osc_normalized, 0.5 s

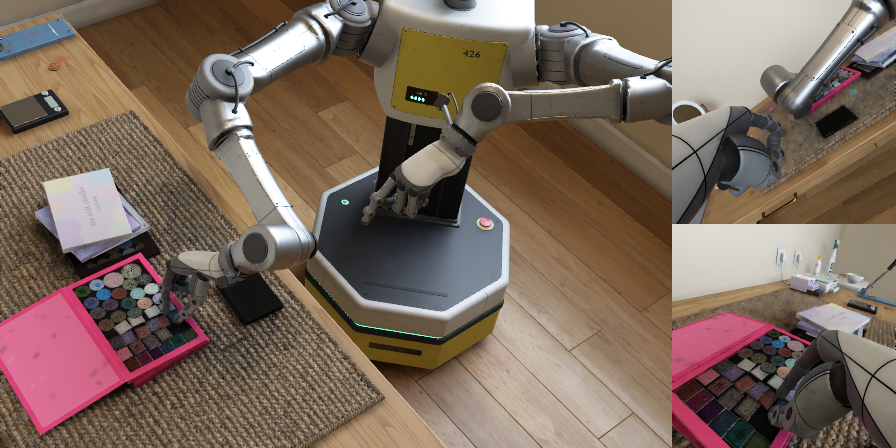R 767 -421 35, 35 -28 -89, -49 -87 8, 3, tips 16 37 134, 17 65 135, 6 47 81, -11 43 72. L 595 -61 184, 12 -12 -99, -71 68 -17, 0, tips 27 -85 102, 31 -119 131, 6 -44 71, -10 -41 63. Camera 1711 -99 1319, -68 -4 -73, -14 99 8

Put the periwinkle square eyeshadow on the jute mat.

[-0.008, -0.013, 0.002, 0.000, 0.000, 0.000, 0.94, 0.000, 0.000, 0.000, 0.000, 0.000, 0.000, 0.000, 0.000, 0.000, 0.000, 0.000, 0.000, 0.000, 0.000, 0.000, 0.000, 0.000, 0.000, 1.00, 0.000, 0.000, 0.000, 0.000, 0.000, 0.000, 0.000, 0.000, 0.000, 0.000, 0.000, 0.000]
